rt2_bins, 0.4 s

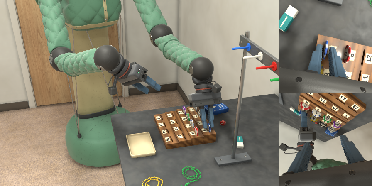R 1029 -51 192, 11 73 -68, -81 -32 -48, 59. L 1151 121 59, 46 -10 -88, -21 -98 0, 15. Camera 2045 -496 774, -82 32 -47, 38 92 -4

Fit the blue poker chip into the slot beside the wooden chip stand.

0 128 128 128 128 128 128 117 120 130 152 128 128 128 220
